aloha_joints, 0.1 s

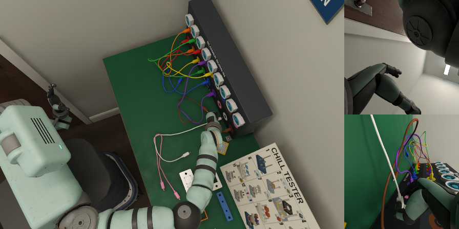R joints 103 58 -98 78 104 -21 -42, 730 -172 850, 61 -15 -77, 24 97 0, 4, tips 15 27 91, 15 48 92, 6 38 52. L joints -30 23 -18 144 0 80 27, 238 229 1001, 48 -50 72, -5 -83 -55, 81, tips 13 10 103, 18 -89 104, 3 -90 105. Torso joints 137. Base. Camera 382 -311 1875, 18 25 -95, 81 -59 0
[-0.524, 0.409, -0.313, 2.509, -0.001, 1.388, 0.479, 1.00, 0.013, 0.010, 0.103, 0.018, -0.089, 0.104, 0.003, -0.090, 0.105, 1.802, 1.016, -1.716, 1.355, 1.818, -0.361, -0.740, 0.05, 0.015, 0.027, 0.091, 0.015, 0.048, 0.092, 0.006, 0.038, 0.052, 0.137, 0.000, 0.000, 0.000]

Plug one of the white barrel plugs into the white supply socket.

[-0.524, 0.409, -0.313, 2.509, -0.001, 1.388, 0.479, 1.00, 0.013, 0.010, 0.103, 0.018, -0.089, 0.104, 0.003, -0.090, 0.105, 1.769, 0.998, -1.658, 1.304, 1.905, -0.409, -0.821, 0.00, 0.016, 0.037, 0.086, 0.017, 0.038, 0.086, 0.006, 0.038, 0.052, 0.137, 0.000, 0.000, 0.000]
